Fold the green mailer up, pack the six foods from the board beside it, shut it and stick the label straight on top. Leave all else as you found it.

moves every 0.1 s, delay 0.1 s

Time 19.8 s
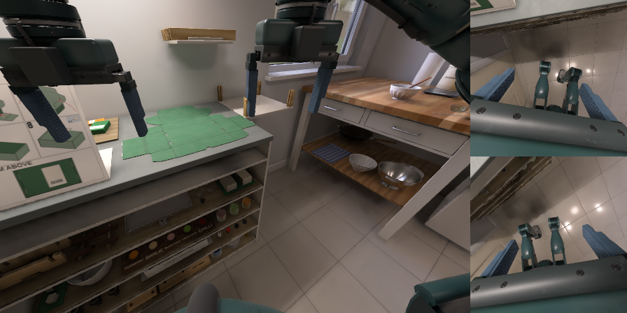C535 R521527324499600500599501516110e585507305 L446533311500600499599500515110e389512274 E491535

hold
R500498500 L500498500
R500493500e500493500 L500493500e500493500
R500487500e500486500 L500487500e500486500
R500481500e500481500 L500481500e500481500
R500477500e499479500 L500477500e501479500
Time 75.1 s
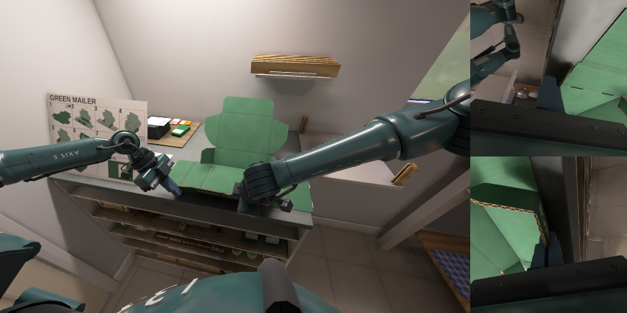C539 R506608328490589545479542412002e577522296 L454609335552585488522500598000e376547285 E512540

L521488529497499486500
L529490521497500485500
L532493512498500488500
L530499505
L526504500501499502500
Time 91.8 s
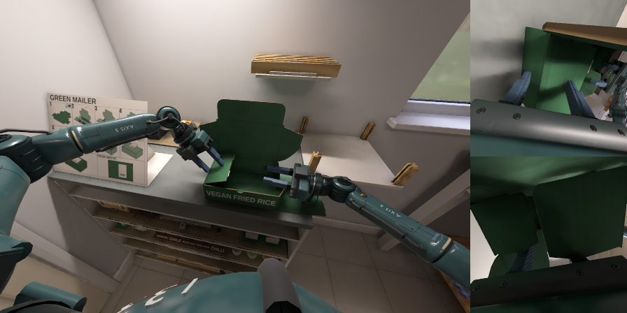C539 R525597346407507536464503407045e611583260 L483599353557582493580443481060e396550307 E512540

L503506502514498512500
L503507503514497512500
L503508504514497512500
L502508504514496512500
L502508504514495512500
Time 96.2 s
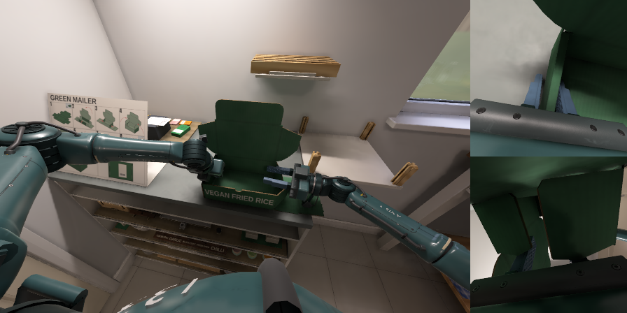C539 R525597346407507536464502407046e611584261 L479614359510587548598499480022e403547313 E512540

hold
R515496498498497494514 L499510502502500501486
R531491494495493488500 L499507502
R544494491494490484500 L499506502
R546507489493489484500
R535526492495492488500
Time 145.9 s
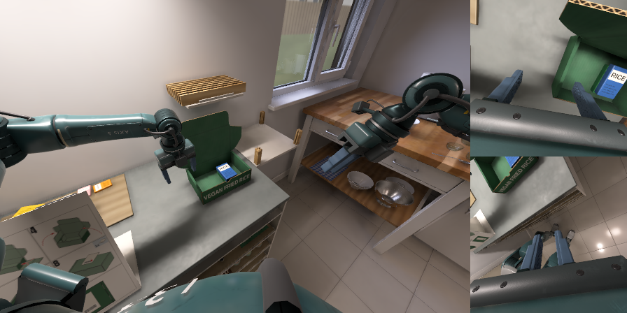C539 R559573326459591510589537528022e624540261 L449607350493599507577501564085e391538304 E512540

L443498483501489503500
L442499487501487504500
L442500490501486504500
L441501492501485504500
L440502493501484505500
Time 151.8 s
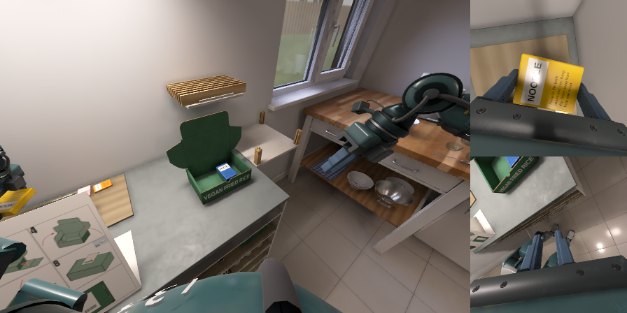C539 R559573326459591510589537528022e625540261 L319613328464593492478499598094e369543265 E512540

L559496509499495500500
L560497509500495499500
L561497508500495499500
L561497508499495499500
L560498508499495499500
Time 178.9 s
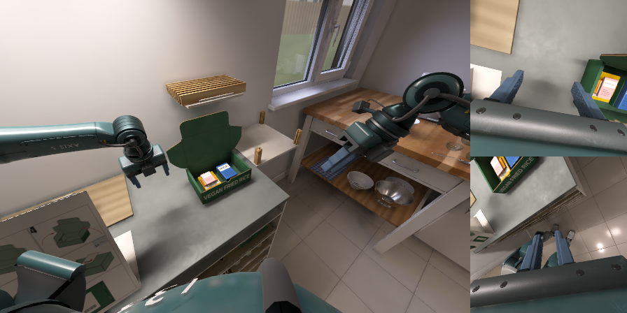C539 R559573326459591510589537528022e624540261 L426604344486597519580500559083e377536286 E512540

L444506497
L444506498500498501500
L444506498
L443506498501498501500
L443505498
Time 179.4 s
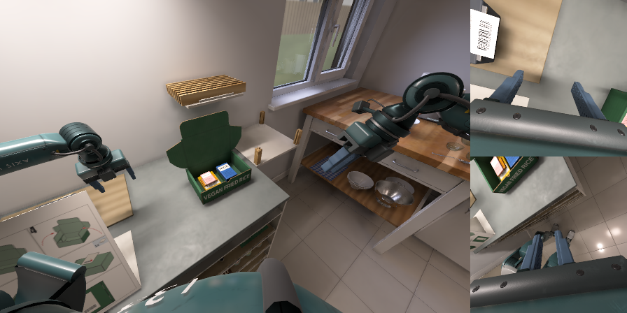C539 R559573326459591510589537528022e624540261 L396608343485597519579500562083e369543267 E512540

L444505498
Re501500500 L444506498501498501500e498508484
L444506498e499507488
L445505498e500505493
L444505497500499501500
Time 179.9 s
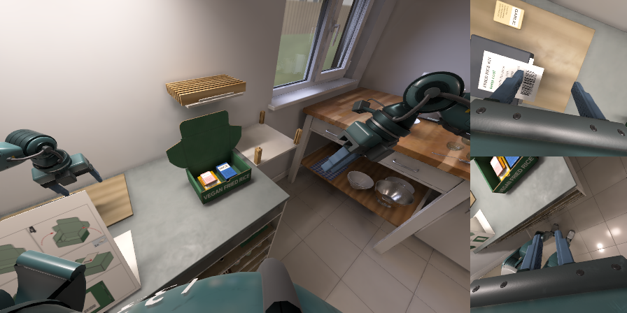C539 R559573326459591510589537528022e624540261 L366610342484597520577500564083e367546256 E512540

L444506498501498501500
L444506498501498501500
L448505499
L467503499500499501500
hold
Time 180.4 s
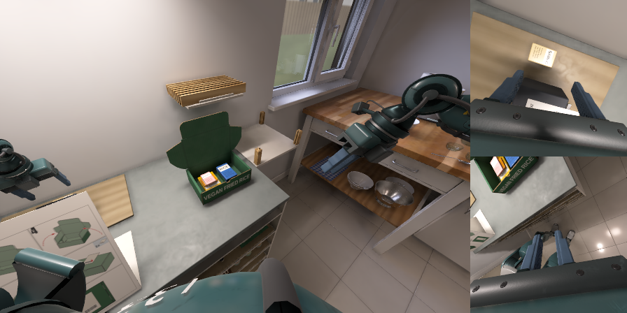C539 R559574326459591510589537528022e625540261 L336614341483596521576500565083e368546259 E512540

hold
hold
hold
hold
L496518504500498500500
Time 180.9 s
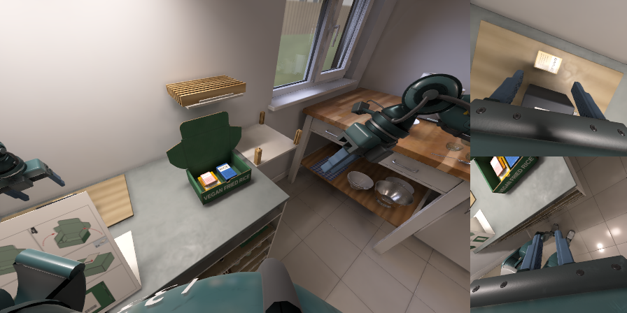C539 R559574326459591510589537528022e625540261 L333614341482596521575500566083e368545260 E512540

L492536508500497500500
L491543510
L492541510501499500500e511505534
L493534507e511512528
L494525505e510512521
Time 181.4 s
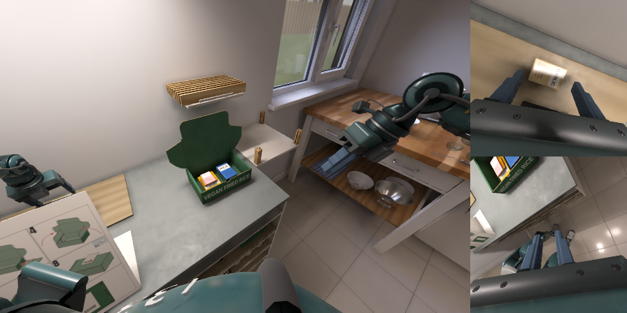C539 R559573326459591510589537528022e624539261 L329632345481596520573500568083e371543273 E512540

L497513503e505509512
L500505501e502502502
hold
hold
L500500500500500500477
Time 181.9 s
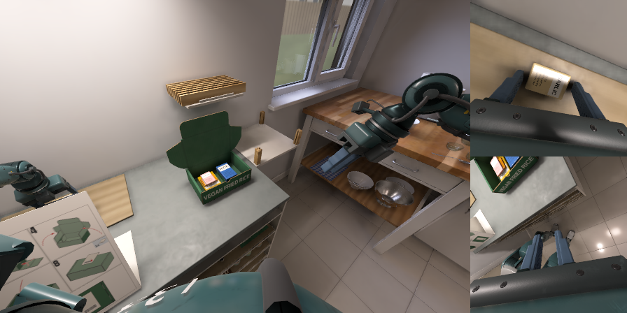C539 R559573326459591510589537528022e624540261 L328637346481596521573500568083e374547279 E512540

hold
hold
hold
hold
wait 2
L499500500500499500492
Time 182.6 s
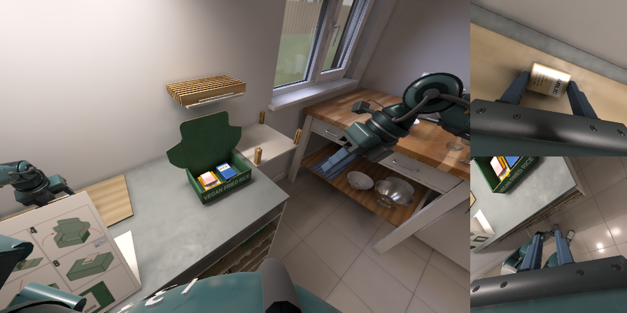C539 R559573326459591510589537528022e624540261 L328637346481596521573500568065e374547279 E512540

hold
hold
L501500500500501500504
hold
L500500500500500500500
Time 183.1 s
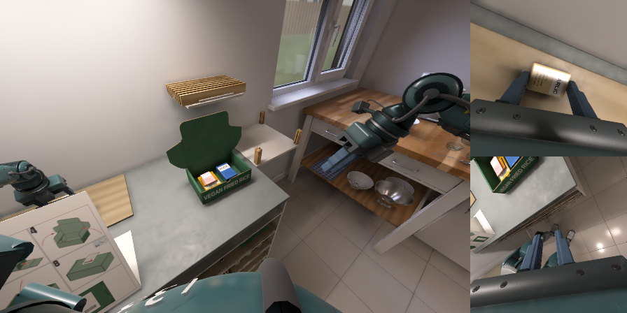C539 R559573326459591510589537528022e624540261 L328637346481596521573500568065e374547279 E512540

hold
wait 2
L500488500
L501473500
L500457500
L503449500
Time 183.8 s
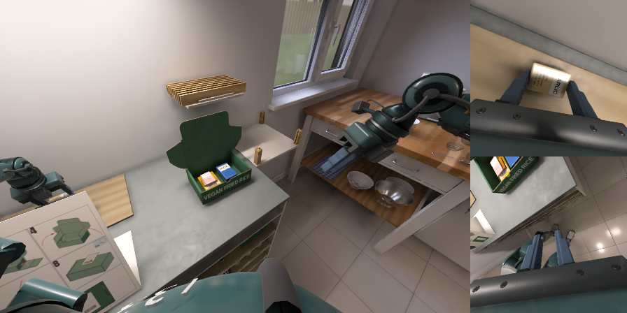C539 R559573326459591510589537528022e625540261 L328632346481596520573500568065e372545275 E512540

L514450500
L528458500499501500500
L543474500
L554489499500502500500
L559496500
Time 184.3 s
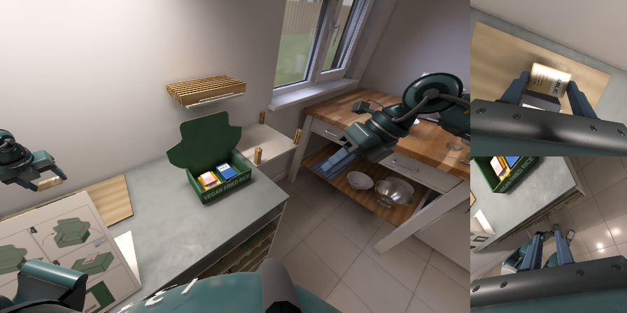C539 R559573326459591510589537528022e624540261 L339609346481596520573500568065e368543262 E512540

L560498500500502499500
L561498500499502499500
L560497499499502499500
L561497499500502499500
L560497499500502500500
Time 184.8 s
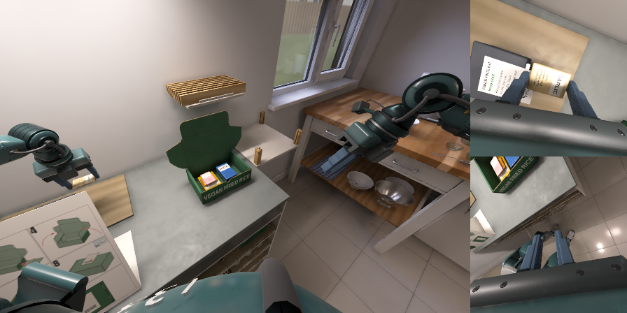C539 R559573326459591510589537528022e624540261 L371607345482596521576500565065e368543260 E512540

L559497500500502500500
L559497500
L559497500499502499500
L560497499
L559497499500502500500
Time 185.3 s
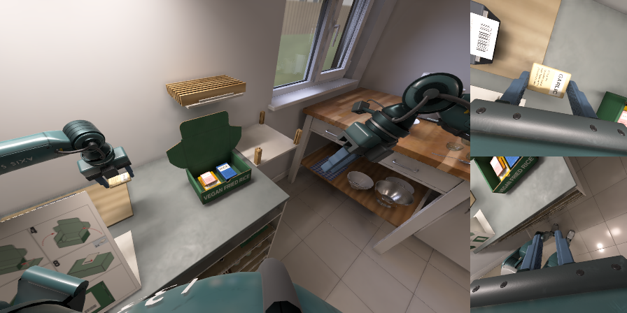C539 R559573326459591510589536528022e624540261 L403606345482596522578500563065e371542271 E512540

L558497501500502500500
L558498504500502500500
L558500509500502499500
L555504517500502499500e536482546
L552508525500502500500
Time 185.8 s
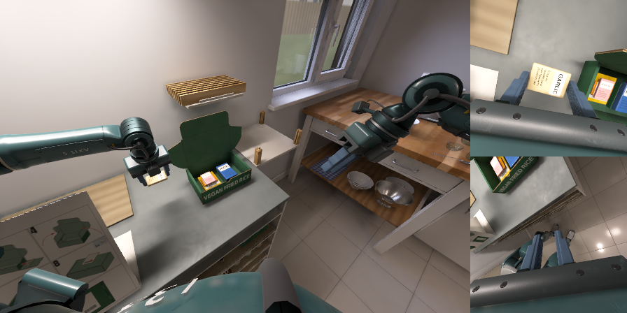C539 R559573326460591510589536528022e624540261 L435604346483596522580500560065e382542293 E512540

L547509532501502500500
L546514534500503499500
L543515537
L541518536500502500500
L530530527501502500500
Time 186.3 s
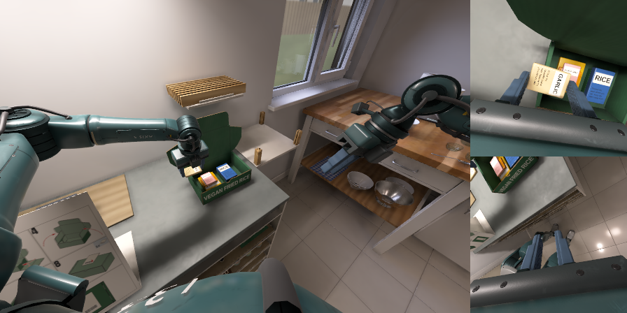C539 R559574326460591510589536528022e625540261 L461611363484596522582500557065e406540314 E512540

L517541516
L506539507
L501529502
L498515500
L499505500
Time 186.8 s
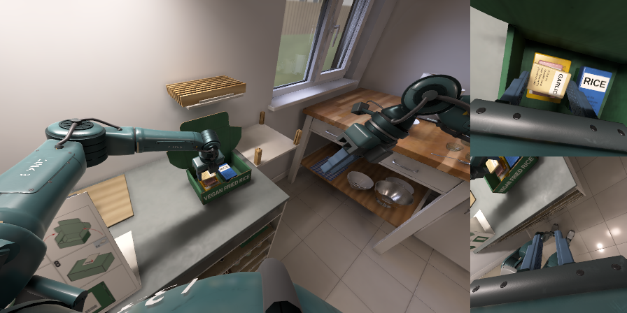C539 R559574326459591510589536528022e625540261 L470628371484596523583500556065e419549320 E512540

hold
hold
L499500500499500500510
hold
L500500500500500500500
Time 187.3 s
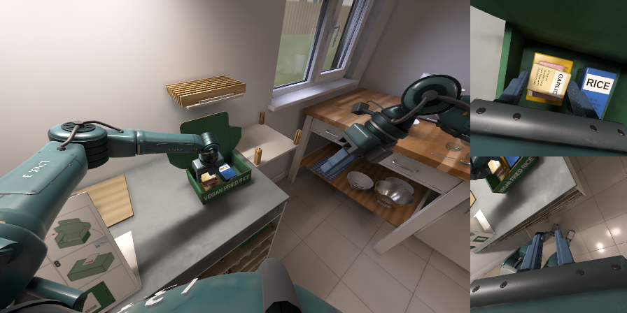C539 R559574326459591510589537528022e624540261 L470630371484596523583500556072e419550320 E512540

hold
L500499500
L500490500
L500479499
L500464497e493479499
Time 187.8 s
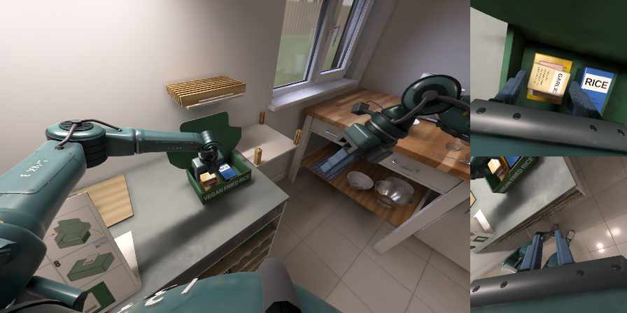C539 R559574326459591510589537528022e625540261 L470627371484596523583500556075e419549320 E512540

L500453494499500499500
L500448487498500499500
L500449479497500498500
L499450475496499498500
L499451474496499498500
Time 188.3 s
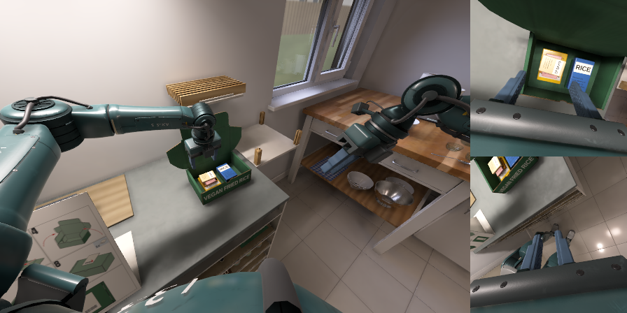C539 R559574326459591510589537528022e625540261 L470601364487597520583499556075e412537317 E512540

L500450473496499498500
L500454475496499498500
L500471484497500498500
hold
hold
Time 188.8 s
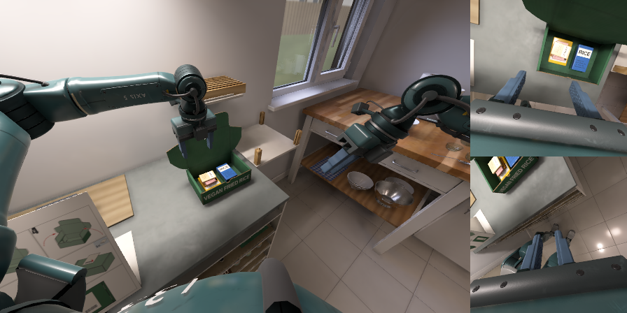C539 R559574326459591510589537528022e625540261 L470580353490598515583499557075e406528313 E512540

hold
L500500500
B501498503
B502494508
B504490515
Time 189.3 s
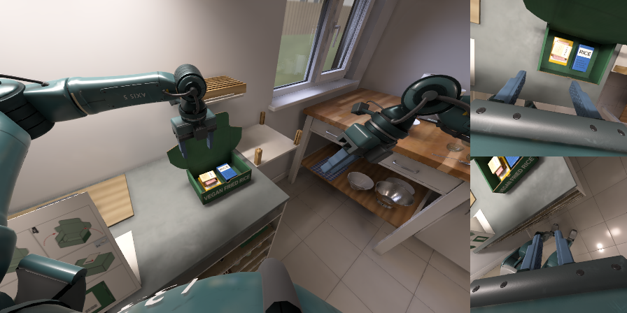C539 R559574326459591510589536528022e625540261 L470580353490598515582500557075e407528314 E512540

B506486521
B508482526
B509479531
B511475537
B512472541
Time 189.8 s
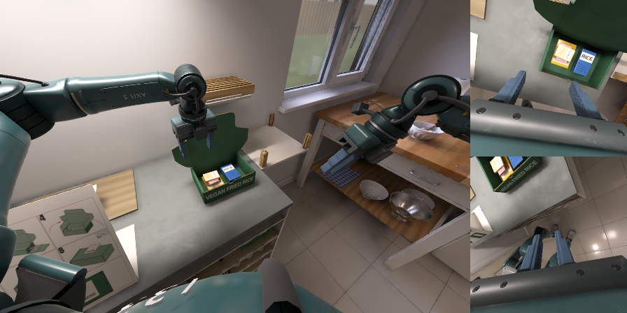C539 R559574326459591510589537528022e624540259 L470580353490598515582500557075e406528314 E512540

B514470545
B515468548
B516466552
B516464554
B517463556
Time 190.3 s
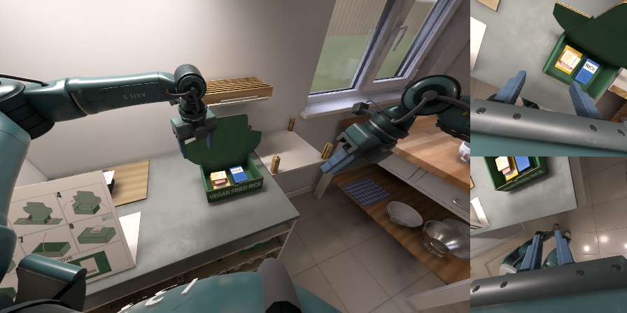C539 R559574326459591510589537528022e623540258 L470581353490598515582500557075e406528315 E512540

B518462557
B518462557
B517463556
B517464555
B517465554
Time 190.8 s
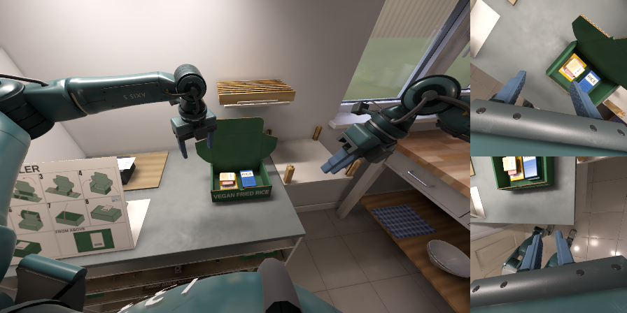C539 R559574326459591510589537528022e623540258 L470581353490598515582500557075e406528315 E512540

B516465552
B514467548
B513470545
B513473542
B511475537
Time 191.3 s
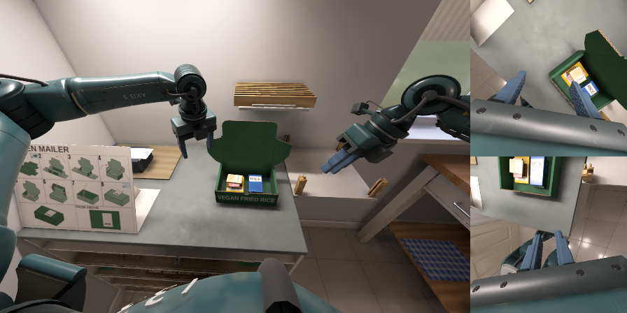C539 R559574326459591510589537528022e623540259 L470580353490598515582500557075e406528315 E512540

B509479531
B507482526
B506486521
B504490515
B503494509
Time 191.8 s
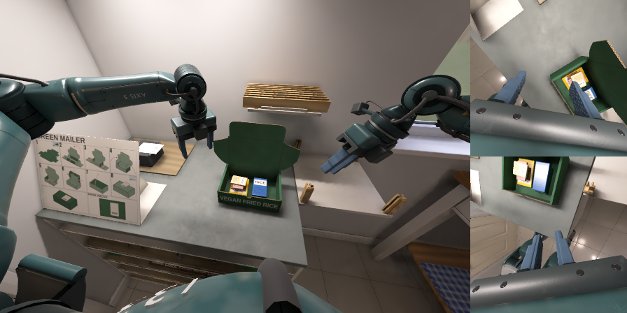C539 R559574326459591510589537528022e624540260 L470580353490598515582500557075e406528314 E512540

hold
hold
hold
R500503500 L500503500
R500509500e500509500 L500509500e500509500
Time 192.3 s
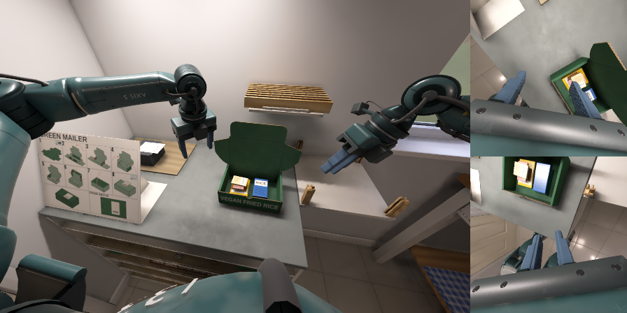C539 R559574326459591510589537528022e625540261 L470581353490598515582500557075e406528313 E512540

R500516500e500517500 L500516500e500517500
R500522500e500522500 L500522500e500522500
R500527500e500523500 L500527500e500523500
R500527500e500524500 L500527500e500524500
R500523500e500523500 L500523500e500523500
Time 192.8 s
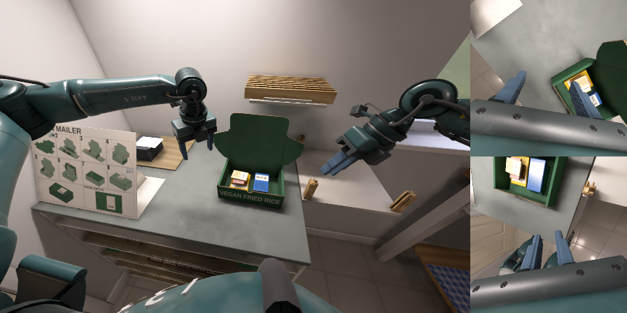C539 R559576326459591510589537528022e625539261 L470582353490598514582500557075e406528313 E512540

R500522500e500523500 L500522500e500523500
R500521500e500522500 L500521500e500522500
R500521500e500522500 L500521500e500522500
R500521500e500521500 L500521500e500522500
R500519500e500521500 L500519500e500521500
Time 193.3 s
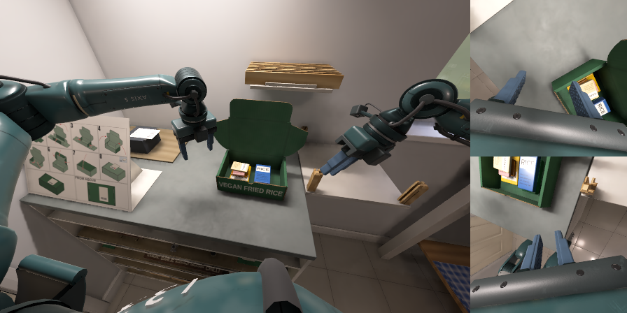C539 R559575326459591510589537528022e625539261 L470582353490598514582500557075e406528313 E512540

R500513500e500517501 L500513500e500516500
Re500508501 Le501508500
hold
hold
hold
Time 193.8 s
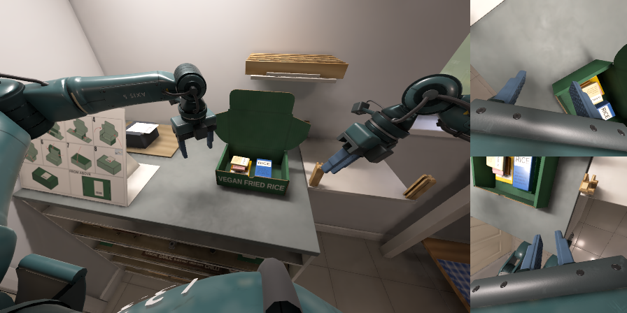C539 R559574326459591510589537528022e625540261 L470580353490598515582500557075e406528313 E512540

hold
R500498507494511503540 L499494507498497494465
R500494514489523507540 L497488513496494488500
R500493517487528508535 L496486516495493486500
R500493517486528508500 L497486516495493486500
R501493517486528508500 L497484516495493486500
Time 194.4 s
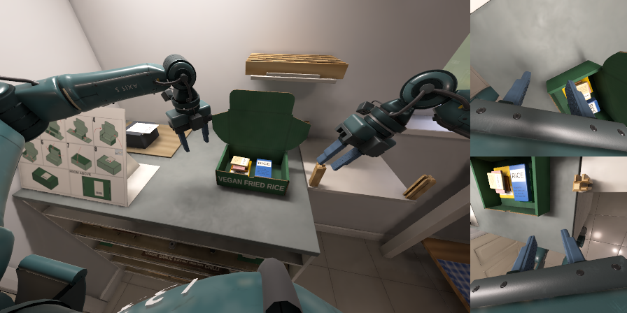C539 R559572331455589510589545498046e623540263 L469576357503600509578492563055e404529312 E512540

R501493517487528508500 L497484516495493486500
R501493517487528508500 L496484516495492486500
R501493517487528508500e497494504 L496484516495492486500
R501493517487527508500 L497485516495493487500
R501493518487527508500 L498485516495493487500
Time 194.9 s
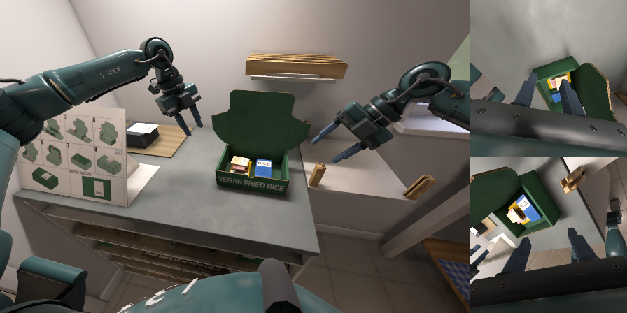C539 R560568340447584513566550444063e621538267 L467568366528596502564480574040e401531311 E512540

R501493518486528508500 L499486517494492487500
R501493518486528508500 L499488517493491488500
R501493517487528508500 L501492517492490490500
R502494517487528508500 L503496517491490492500
R502494518487527508500 L505499516490490493500
